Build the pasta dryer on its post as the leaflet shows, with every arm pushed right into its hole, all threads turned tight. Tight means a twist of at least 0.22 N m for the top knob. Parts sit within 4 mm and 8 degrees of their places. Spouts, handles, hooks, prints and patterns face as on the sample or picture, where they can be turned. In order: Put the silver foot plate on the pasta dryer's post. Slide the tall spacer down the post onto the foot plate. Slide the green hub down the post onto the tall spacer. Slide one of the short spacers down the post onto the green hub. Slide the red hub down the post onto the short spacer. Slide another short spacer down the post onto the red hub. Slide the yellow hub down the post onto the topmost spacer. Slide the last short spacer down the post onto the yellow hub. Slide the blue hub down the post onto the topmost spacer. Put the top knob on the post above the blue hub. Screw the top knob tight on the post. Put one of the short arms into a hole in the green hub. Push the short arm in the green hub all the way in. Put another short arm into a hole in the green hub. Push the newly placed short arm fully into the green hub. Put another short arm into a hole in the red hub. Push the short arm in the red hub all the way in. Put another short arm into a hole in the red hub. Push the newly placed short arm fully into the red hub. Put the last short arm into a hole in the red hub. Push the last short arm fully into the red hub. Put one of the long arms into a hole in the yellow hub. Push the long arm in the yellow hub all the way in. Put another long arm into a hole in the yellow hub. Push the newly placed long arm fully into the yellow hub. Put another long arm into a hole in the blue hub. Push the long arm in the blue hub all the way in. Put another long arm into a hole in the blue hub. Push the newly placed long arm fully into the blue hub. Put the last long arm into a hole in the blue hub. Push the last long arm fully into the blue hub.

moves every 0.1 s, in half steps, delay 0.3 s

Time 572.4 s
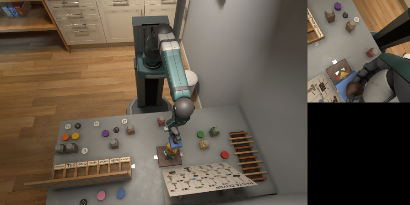C559 R532691312525579445467561572027t514526624i521566625m504570625e515621408

hold
hold
Rt502512498
R500500500
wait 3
Ri499492498
Rt501506499i500496499m500499500
Rt500499500i500501500m500501500
Rt500498500i500502500m500503500
Rt500496500i500504500m500505500
Rt501490500i500511500m500509500
Rt501489500m500505500
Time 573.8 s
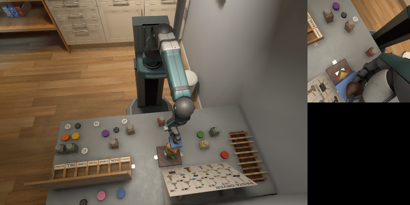C559 R532691312524579444469561573029t514525624i522567625m504571625e515621409

Rt501493500
Rt500498500
Rt500501500
hold
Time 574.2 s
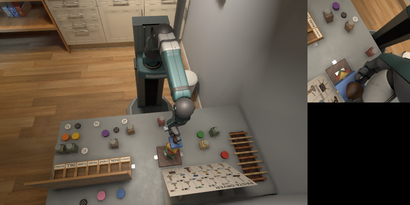C559 R532692312523580444469561573048t515515624i522577625m504578625e515621409

R499500498500484500500
R496500495500458500500
R495500491500426500500
R492500490500402500500
R493502488500386500500
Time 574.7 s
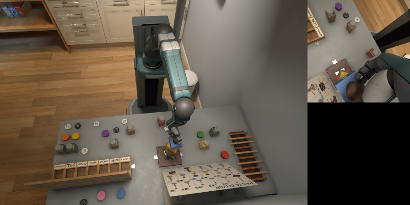C559 R532691312528580446463561571048t515515624i522579625m504578625e515621408

R495502487500382500500
R499500485500382500500
R502500484500382500500
R505500485500380500500
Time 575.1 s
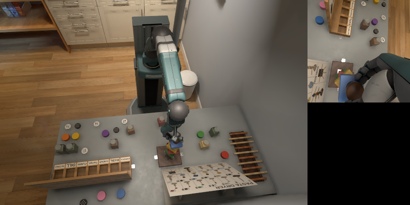C559 R532692311556580477426560530048t515515624i522578625m504578625e513623406

R508500486500380500500
R509500490500382500500
R512500493500382500500
R514500497500382500500
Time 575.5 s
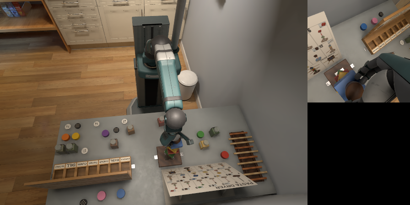C559 R532692310554580526428560466048t515515624i522579625m504578625e512629399

R515500499500380500500
R515500501500380500500
R514502503500382500500
R513502506500382500500
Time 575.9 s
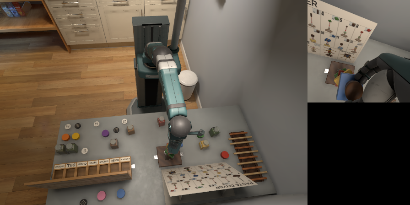C559 R533692310517580558477560424048t515515624i522579625m504578625e514638391

R512500510500382500500
R509500512500382500500
R506500515500382500500
R503500514500382500500
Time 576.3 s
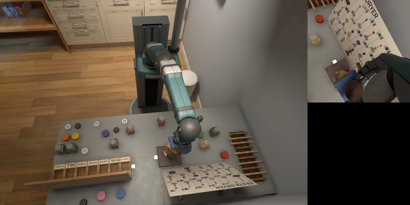C559 R534692310468580551542560432048t515515624i521578625m504578625e518644388

R499500515500382500500
R498500516500382500500i499500500
R495500515500382500500
R492500512500382500500
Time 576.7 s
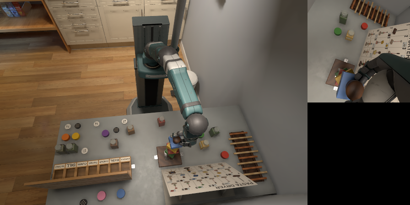C559 R534692311441580510579560486048t515515624i521578625m504578625e521639392

R489500511500382500500i500501500
R488498507500382500500
R485498506500382500500i501501500
R486500503501398502500
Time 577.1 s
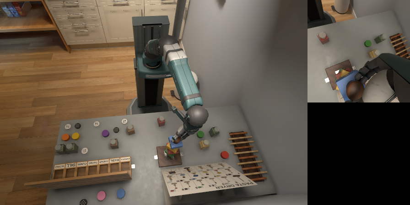C559 R534692312453580463563560549048t515515624i520577625m504578625e520630400

R490500502500420500500
R496500500502450499500
R499500498500478500500
hold
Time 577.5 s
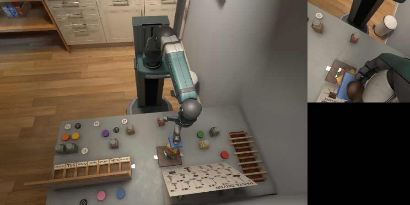C559 R532692313491580440512561579048t515515624i521578625m504578625e517623406

R500500500500500500500
Rt500501500i500499500
Rt500505500i500495500m500496500
hold
Rt500505500i500495500m500496500
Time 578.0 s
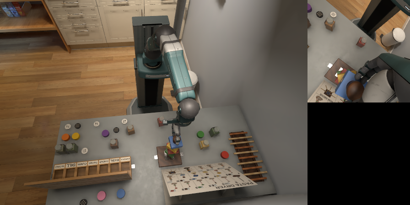C559 R532692312501580440499560580048t515515624i521578625m504578625e517623407

Rt500504500i500496500m500496500
Rt500504500i500496500m500496500
Rt500504500i500496500m500499500
Rt500504500i500501500m500501500
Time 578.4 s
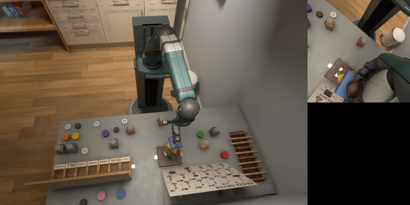C559 R532692312501580440499560580038t515520624i521573625m504574625e517623407

Rt500501500
Rt500504499i500497499m500498500
Rt500506499i499494500
R502500499500516500500
R504500500500540500500m500497500
R510502498500568500500t501505499i500496499m500496499
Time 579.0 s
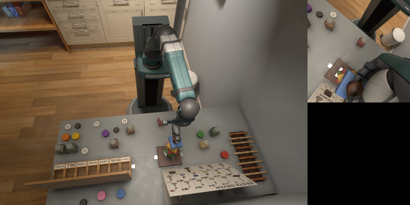C559 R532692312501580440499560580033t515524624i521571625m504573625e517623407

R513502495500592500500
R512502493500606500500t502506499i500496499m500496499
R511502489500610500500
R510502488500610500500
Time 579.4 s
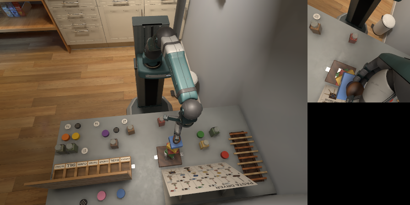C559 R533691313480580443526560575030t514525624i521569626m504572625e518624406

R508502486500612500500
R503504486500612500500
R501504485500612500500
R498502484498610501500
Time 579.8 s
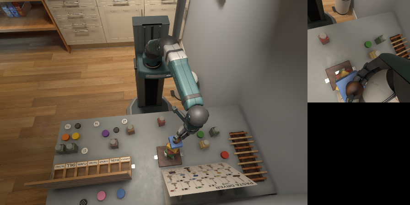C559 R534691312446580473571560536029t515526624i521569625m504571625e521630400

R494502483498610501500
R490502485500610500500
R489502487500612500500
R485502489500612500500
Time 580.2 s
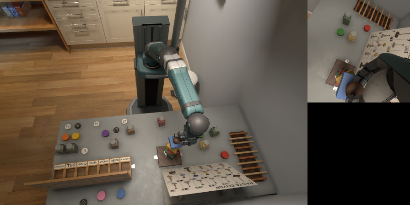C559 R535691312441580514578560483029t515526624i521568625m504571625e521639392

R484502491498610501500
R483502494500610500500
R481502496500612500500t500507499
R483502500500612500500
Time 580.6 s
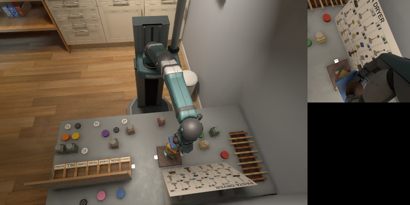C559 R534691310468580551543560433029t516526624i521569625m504571625e519644388

R482502503500612500500
R485502506500610500500
R486502508500610500500
R487502511500610500500
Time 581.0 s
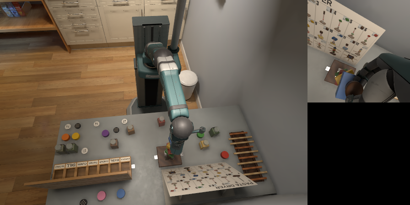C559 R533692310519580557475560424029t516525624i521568625m504570625e515640390

R490502512500610500500
R492502514500612500500
R497502514500610500500
R499502513500610500500
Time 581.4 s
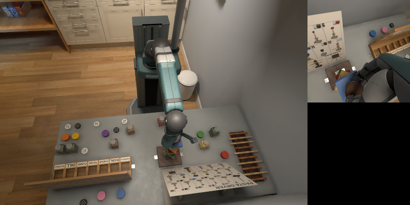C559 R532692310554580528429560464028t515525625i521568625m504569625e512631397

R501504513500610500500
R505504513500612500500
R507502512502610499500
R507502508502596499500
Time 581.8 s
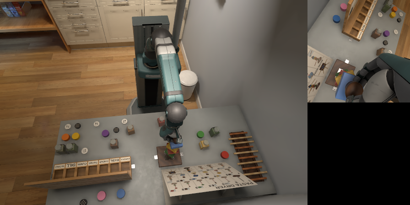C559 R531692311557580482424560524028t514525625i521568625m504569625e512624404

R508504503502574499500
R505504502500548500500
hold
hold
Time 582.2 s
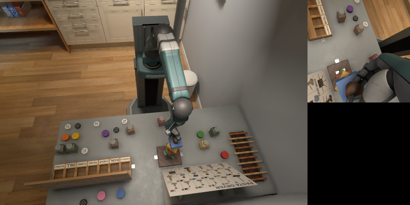C559 R532692312531580448458560568028t514525625i521567625m504569625e514621408

R499500498500500500500t503508498m500500501
hold
hold
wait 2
R500500500500500500500
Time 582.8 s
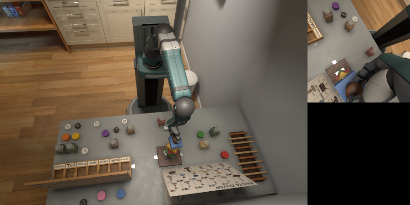C559 R532692312523579444469561573028t514525624i521567625m504570625e515621409

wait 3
Rt502505499i500498499
Rt500501500i500499500
Rt500498500i500501500m500502500
Rt500496500i500504500m500504500
Rt500493500i500508500m500507500
Rt500491500i500510500m500507500
Ri500507500
Rt501496500
Rt501499500
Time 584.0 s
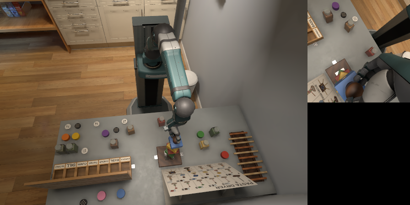C559 R532692312523579444469561573039t514520624i521573625m504575626e515621409

hold
R499500498500492500500
R496502495502466499500
R493504492503438501500
R492502490500410500500
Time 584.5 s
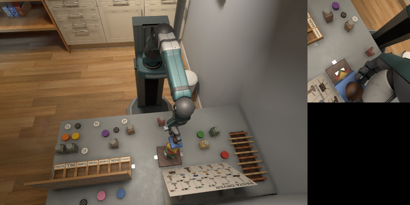C559 R532692312523579444469561573048t515515624i521578625m504578626e515621409

R493502488500392500500
R494502485500384500500m501501500
R496502484500382500500
R501502485500382500500
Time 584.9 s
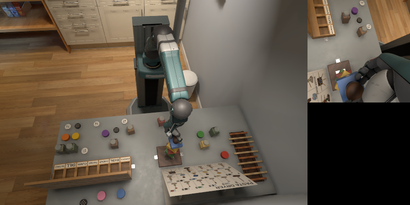C559 R532692312543580458443560556048t515515624i521578625m504578625e514622407

R505502485498382501500m500501500
R508502486497380499500
R510502488500380500500i500502501
R512502491500382500500
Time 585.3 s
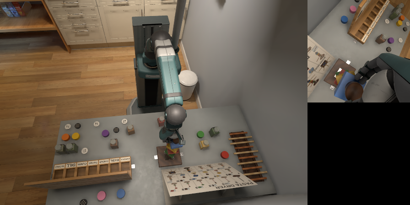C559 R532692311560580503420560497048t515515624i521577625m505578625e512627402

R514502492500382500500m500501500
R516502496500382500500i500503500
R517502500500380500500
R518502502500380500500
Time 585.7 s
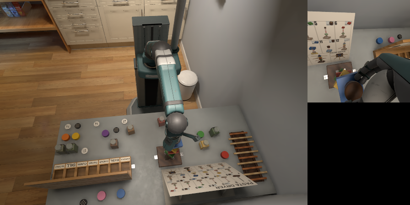C559 R532692310538580547450560438047t515515624i521577626m504578625e513635394

R517502506500380500500i500503500
R514502509500382500500
R513502512500382500500
R509502513501382502500i501503500
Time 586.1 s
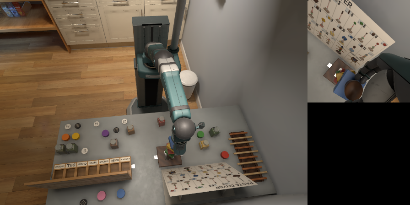C559 R533692310491580559512560421048t515515624i521578625m504579625e517642389

R508502516503380501500
R504502516503380501500i501504500m500500501
R500502517500382500500
R496502517500382500500
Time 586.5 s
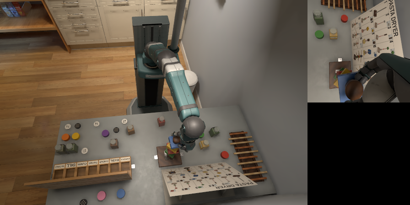C559 R534692311450580532567560456048t515515624i521578625m504579625e520641390

R491502516501382502500
R490502512501380502500
R489502511501382502500m499501499
R486502508501382502500i501503501
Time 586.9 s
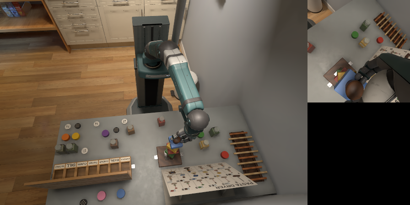C559 R534692312442580484577560520048t515515624i521578625m504578626e521633397

R484504504500390500500
R487504501500410500500
R491502499502438499500m501500500
R496502500502468499500
